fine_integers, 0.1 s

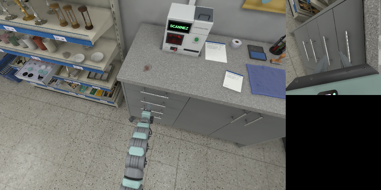R 479 362 771, 59 61 -53, 33 41 85, 45. Base. Head 60 60. Camera 253 58 1603, 25 43 -87, 87 -50 0
47858,36242,77058,8635,22976,12534,4499,0,0,0,10465,10461

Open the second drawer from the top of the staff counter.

48114,36539,77022,9266,22440,12980,4499,-8,23,-1,10470,10462
